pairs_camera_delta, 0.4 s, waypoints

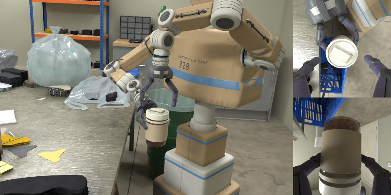R 40 105 1131, 37 60 -71, 91 -8 41, 75, tips 0 -48 146, 0 43 147. L 44 22 1101, -4 95 29, 99 1 12, 99, tips 0 58 146, 0 -58 146. Camera 566, 5 -96 -29

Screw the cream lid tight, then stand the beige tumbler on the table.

R: position x=+0 y=-1 z=+0 rotation rx=-0.1 ry=+0.0 rz=+0.0 grip=-15 thumb thumb_x=+0 thumb_y=+31 thumb_z=-5 index index_x=+0 index_y=-46 index_z=-14 | L: position x=-1 y=+30 z=+8 rotation rx=-0.1 ry=+0.0 rz=+0.1 grip=-16 thumb thumb_x=+0 thumb_y=-6 thumb_z=+1 index index_x=+0 index_y=+14 index_z=+1
